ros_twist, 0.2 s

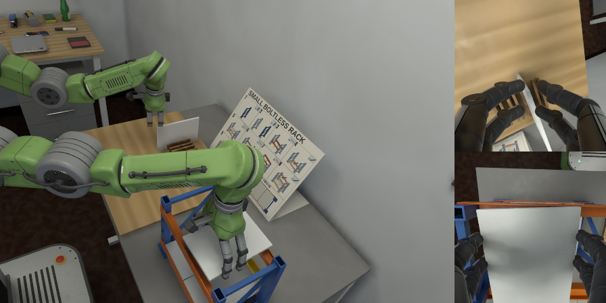R 505 -518 246, -3 1 -100, -5 100 1, 113, tips 18 -65 148, 18 64 148, -18 64 148, -18 -65 147. L 589 68 174, 9 27 -96, 32 90 28, 13, tips 18 15 147, 18 -15 146, -18 -14 146, -18 15 147. Base. Camera 252 -826 872, 46 60 -65, 85 -51 13

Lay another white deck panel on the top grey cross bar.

right_twist: {linear: {x: -0.009, y: -0.032, z: -0.030}, angular: {x: -0.06, y: 0.00, z: -0.20}}
right_gripper: {position: 0.098}
right_thumb: {thumb_x: 0.000, thumb_y: 0.000, thumb_z: 0.000}
right_index: {index_x: 0.000, index_y: 0.000, index_z: 0.000}
right_middle: {middle_x: 0.000, middle_y: 0.000, middle_z: 0.000}
right_ring: {ring_x: 0.000, ring_y: 0.000, ring_z: 0.000}
left_twist: {linear: {x: 0.114, y: 0.017, z: -0.002}, angular: {x: -0.55, y: 0.14, z: 0.68}}
left_gripper: {position: 0.013}
left_thumb: {thumb_x: 0.000, thumb_y: 0.000, thumb_z: 0.000}
left_index: {index_x: 0.000, index_y: 0.000, index_z: 0.000}
left_middle: {middle_x: 0.000, middle_y: 0.000, middle_z: 0.000}
left_ring: {ring_x: 0.000, ring_y: 0.000, ring_z: 0.000}
cmd_vel: {linear: {x: 0.000, y: 0.000}, angular: {z: 0.00}}
